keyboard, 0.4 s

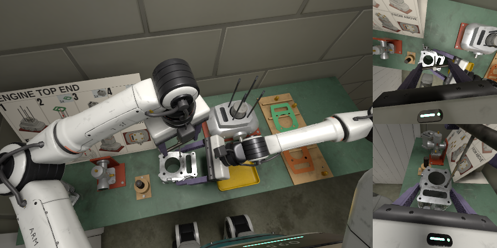R -13 644 154, -79 61 -5, -6 0 100, 98. L -13 492 183, 0 100 0, 87 0 49, 83. Base. Camera 708, 1 90 44, 100 -1 0

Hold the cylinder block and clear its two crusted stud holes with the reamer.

R> x10 L> f4 q24 x9
